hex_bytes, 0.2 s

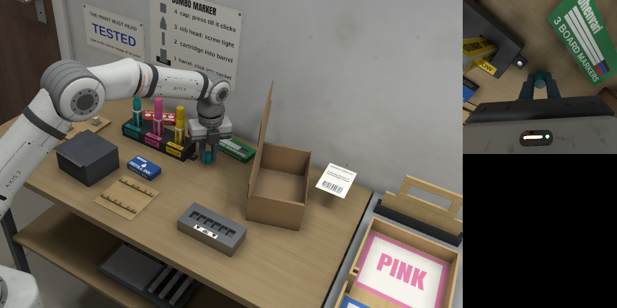R 4 795 970, 0 100 -1, 96 0 29, 21. Base. Camera 819, 6 63 78, 100 -9 0

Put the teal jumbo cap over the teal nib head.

7EE7BB70C800800800FE4800800800
